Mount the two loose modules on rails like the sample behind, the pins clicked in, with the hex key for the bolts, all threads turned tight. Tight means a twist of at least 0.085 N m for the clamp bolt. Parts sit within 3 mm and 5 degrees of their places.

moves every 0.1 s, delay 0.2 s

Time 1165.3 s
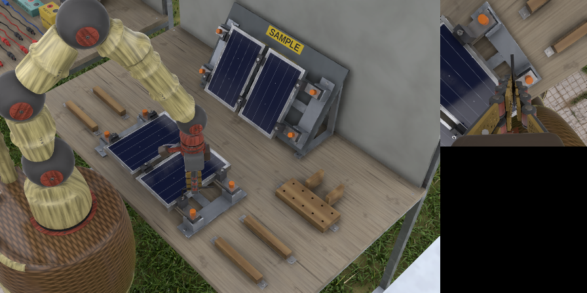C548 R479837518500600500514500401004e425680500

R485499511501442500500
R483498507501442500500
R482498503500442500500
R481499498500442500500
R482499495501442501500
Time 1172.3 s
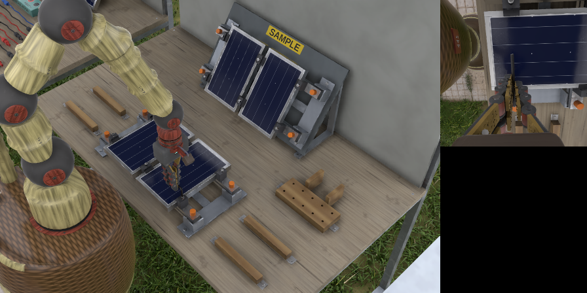C548 R463837523500600501566500575004e416678500

R500501498500496500500
R501501500499503500500
R500502501500505500500
hold
hold
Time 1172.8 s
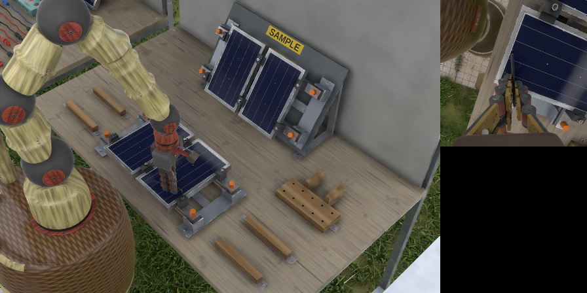C548 R461838521500600500540500592004e416678500

hold
R502499503500515500500
R505499507499531500500
R509499509499544500500
R513499510500553500500
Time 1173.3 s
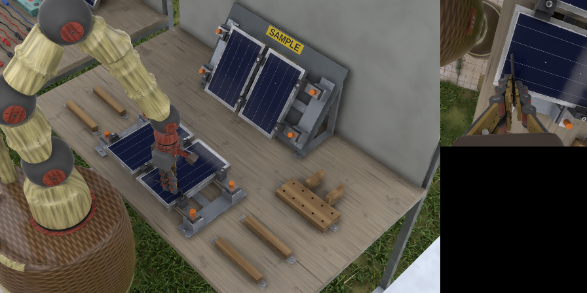C548 R462839522500600500546500589004e417678500

R516499507501558500500
R518499503501558499500
R518499499500558499500
R517499495499558499500
R516499491500558499500
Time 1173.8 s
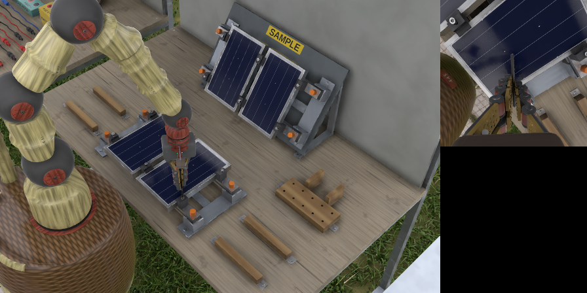C548 R469839527499600500600501506004e422680503

R514499487500558499500
R511499484499558499500
R508499483499558499500
R503499481499558499500
R500499481499558500500
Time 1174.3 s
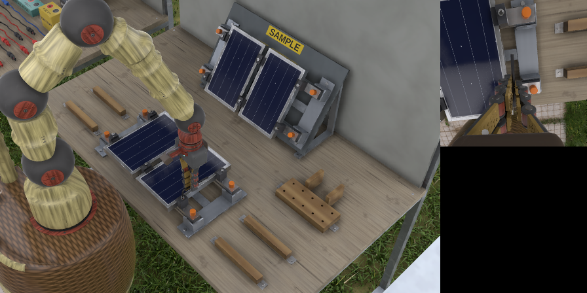C548 R478839522499600501551501414004e427681501

R495499481499557500500
R492499482499558500500
R488499484499558500500
R486499487499558501500
R483499491499558501500
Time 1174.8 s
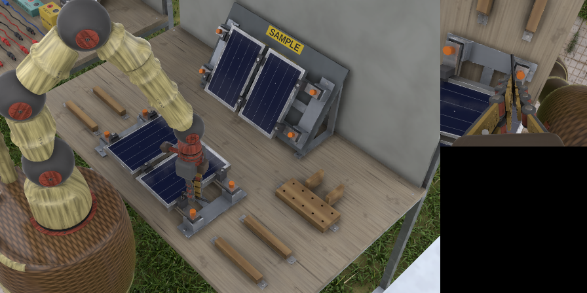C548 R477839512501600501447501415004e426680497

R482499494499557501500
R481499498499557501500
R481499502499558501500
R482499506500557501500
R484499508500555501500
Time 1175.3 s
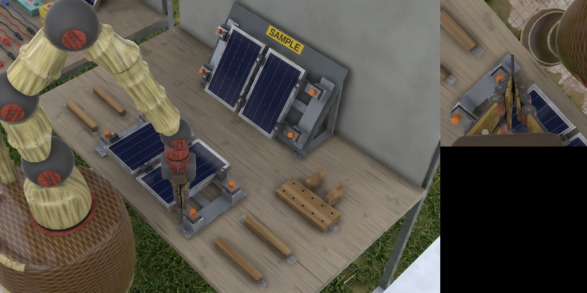C548 R470839508501600500400501496004e420678495

R488499509500546501500
R492499507500534501500
R496498503
R499496498501498501500
R503495494501480501500
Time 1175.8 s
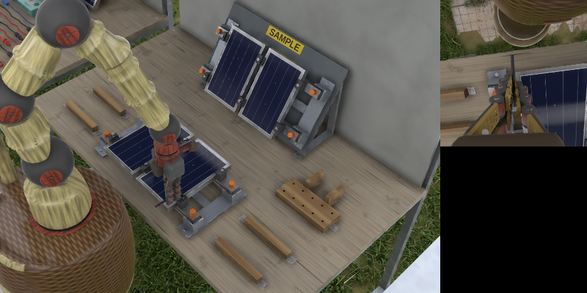C548 R462839512501600499444501583004e416678497

R506495491500467500500
R510496490500457500500
R514496491500449500500
R517497494500444500500
R518498497501442500500
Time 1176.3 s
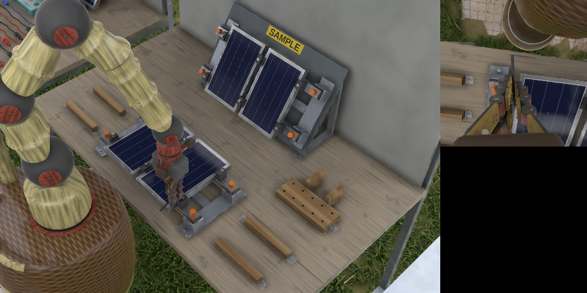C548 R464838510500600500415500553004e417677495

R517499501501442499500
R517499505501442499500
R515498509500442499500
R512498512500442500500
R509499514501442500500
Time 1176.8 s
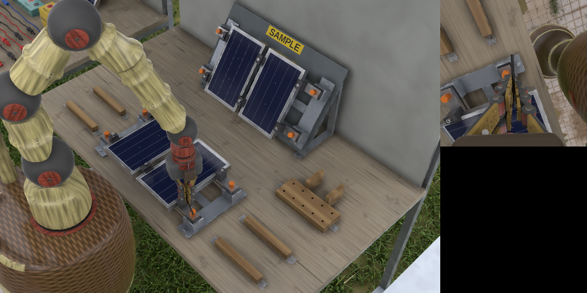C548 R474837509500600500413500451004e423679496

R506499516501442500500
R502499517501442499500
R498498518501442500500
R494498517501442500500
R491498516501442500500
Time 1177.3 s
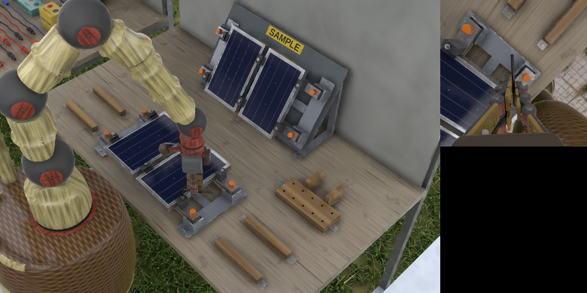C548 R479837518500600500503500400004e426680500

R487499513501442500500
R484499510501442500500
R482498506501442500500
R482498503500442500500
R481499499500442500500
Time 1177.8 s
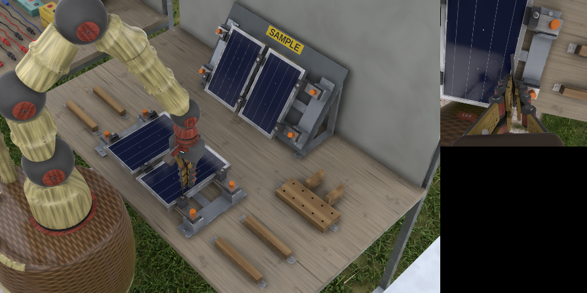C548 R475837525500600500585500447004e423680503

R482499495501442501500
R483499491501442501500
R486500488501443500500
R489501488500452500500
R494500490500466500500
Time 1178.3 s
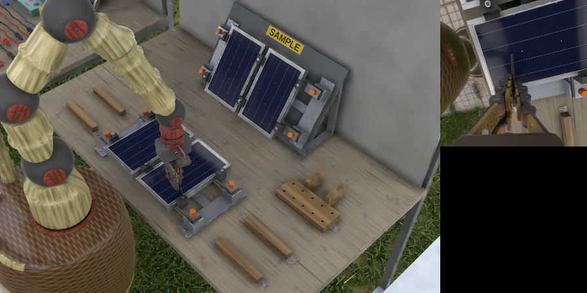C548 R464837525500600500580500560004e418678501

R497501494500482500500
R500501498500496500500
R500501500499503500500
R500502500500505500500
R500501500
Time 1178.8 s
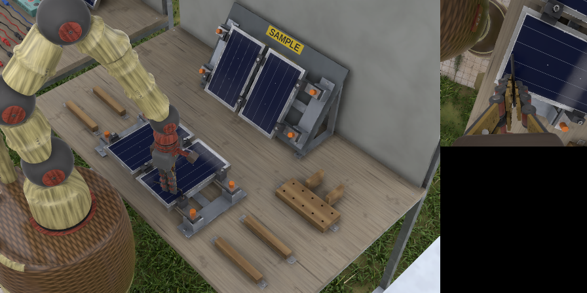C548 R461838521500600500539500592004e416678500

hold
hold
hold
R502499503500515500500
R505499507500531500500
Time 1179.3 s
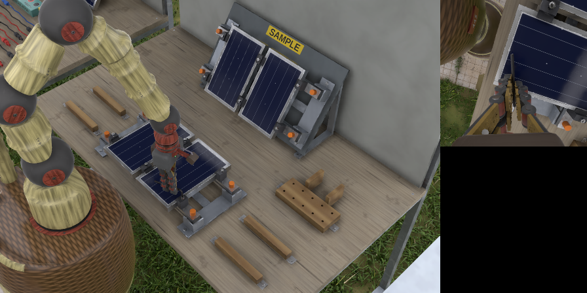C548 R461839522500600500543500590004e417678500

R509499509499544500500
R513499509500553500500
R516499507500558500500
R518499503500558499500
R518499499500558499500
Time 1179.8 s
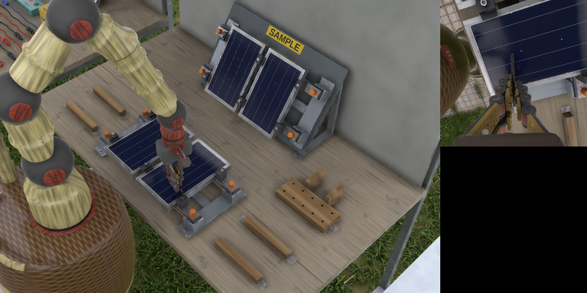C548 R466839526499600500592501539004e420679503

R517499495500558499500
R516499491500558499500
R514499487499558499500
R511499484499558499500
R507499482499558500500
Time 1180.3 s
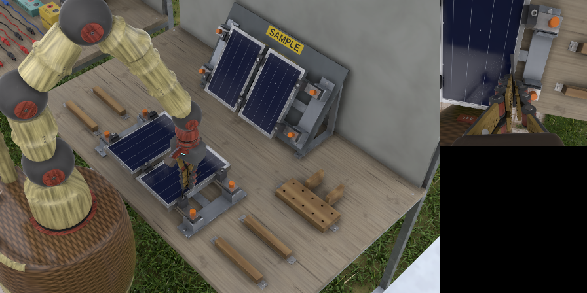C548 R475839525499600500583501444004e426681503

R503499481499558500500
R499499480499558500500
R495499481499558500500
R492499482498558500500
R488499485498558501500
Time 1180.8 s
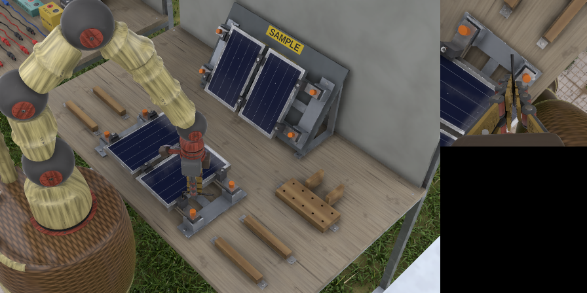C548 R479839515500600501477501403004e427681499

R485499487499557501500
R483499490499558500500
R481499494499558501500
R481499498499558501500
R481499502500558501500
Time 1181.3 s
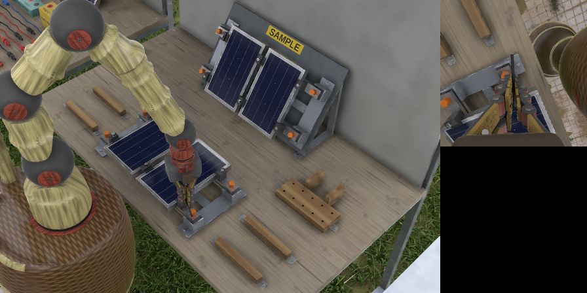C548 R472839508501600500403501476004e423679496

R482499506500557501500
R484499508499555501500
R488499509499545501500
R492499507500533501500
R496498503
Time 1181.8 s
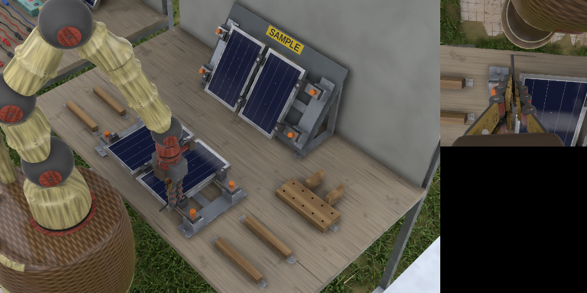C548 R464839511501600500424501565004e418678496

R499496498501498501500
R502495494501481500500
R506494491500468500500
R510495490500457500500
R515497491500449500500
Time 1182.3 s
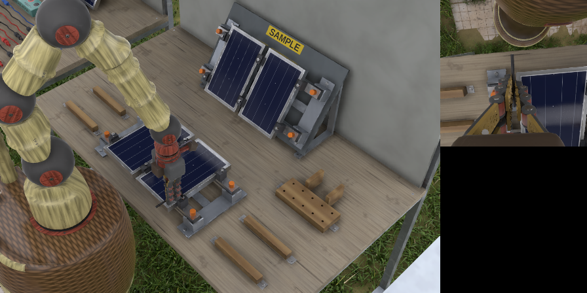C548 R463838511500600500431500573004e416677496

R517498494500444500500
R518498497500442500500
R517498501501442499500
R517499505501442499500
R515499509500442499500
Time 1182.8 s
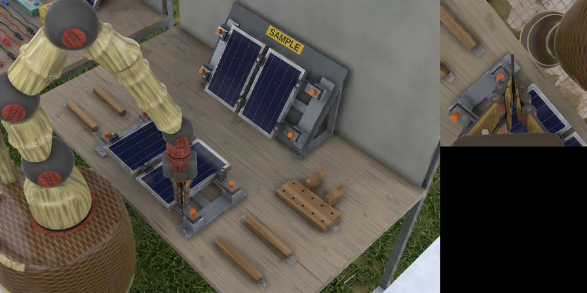C548 R471837508499600500402499482004e421678495

R513499512500442500500
R509498514501442500500
R505498516501442500500
R502498517501442499500
R498498518501441499500
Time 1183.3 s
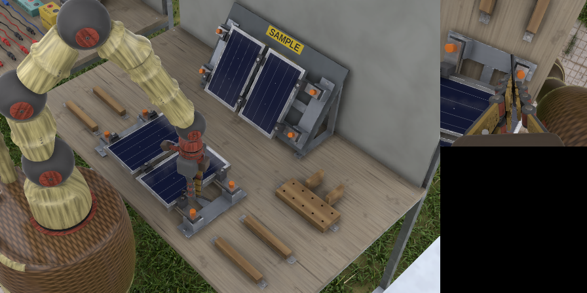C548 R478838514500600500470500404004e426680498

R494499517501442500500
R490499516501442500500
R487499513501442500500
R485498510500442500500
R483498507500442500500
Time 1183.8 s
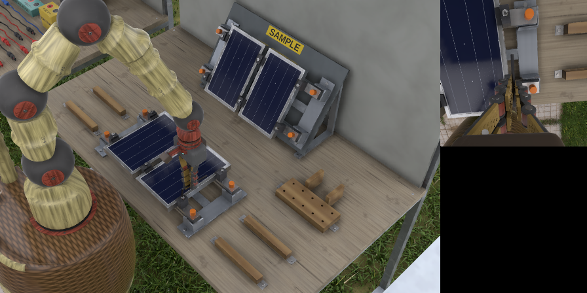C548 R476837524500600500572500430004e425680502

R481499503501442500500
R480499498501442500500
R482498495500442500500
R484499491500442501500
R486500488500442501500
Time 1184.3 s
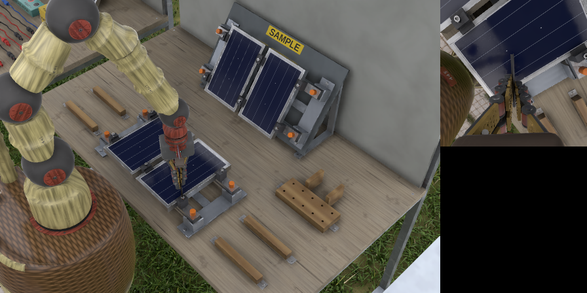C548 R468838526501600500598499521004e420679502

R490501488500452500500
R494501490500466500500
R497501494500483500500
R499501498500496500500
R500501500500503500500
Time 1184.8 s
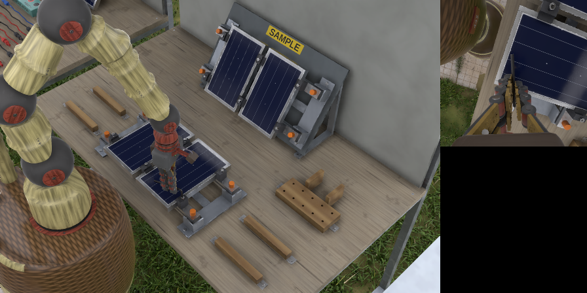C548 R461838521500600500540500592004e416678500

R500502501500505500500
hold
R500502500
R500502499501501501500
hold
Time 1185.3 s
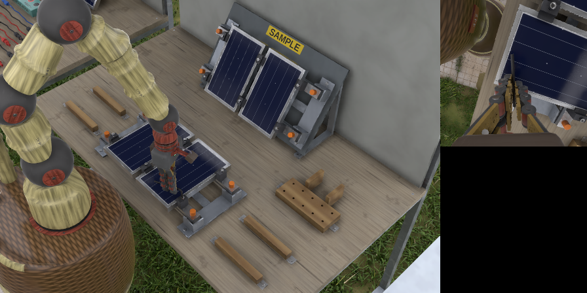C548 R461839522501600499543500590004e416678500

hold
R500500499
R500498499500499501500
R499497496500491501500
R498498494500485500500
